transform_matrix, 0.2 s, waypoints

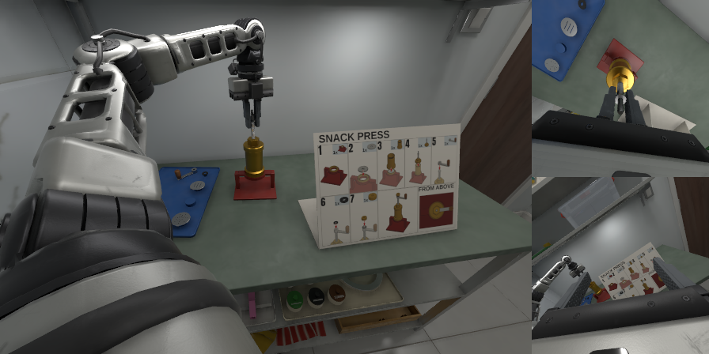R 407 -124 1218, 68 73 -7, 68 -67 -31, 110. L 421 513 1031, 0 0 -100, 96 -27 0, 17. Base. Head 50 36. Camera 96 67 1232, 52 62 -59, 76 -64 0
right matrix: 0.269 0.682 0.681 0.407 -0.160 -0.665 0.729 -0.124 0.950 -0.305 -0.070 1.218; gripper: 0.110
left matrix: 0.268 0.963 0.002 0.421 0.963 -0.268 -0.002 0.513 -0.002 0.003 -1.000 1.031; gripper: 0.017
base: 0.000 0.000 0.000
head: 0.871 0.627

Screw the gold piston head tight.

right matrix: 0.269 0.682 0.680 0.407 -0.160 -0.665 0.729 -0.124 0.950 -0.305 -0.070 1.218
left matrix: 0.695 0.719 0.001 0.421 0.719 -0.695 -0.003 0.513 -0.002 0.003 -1.000 1.031; gripper: 0.000
head: 0.868 0.627
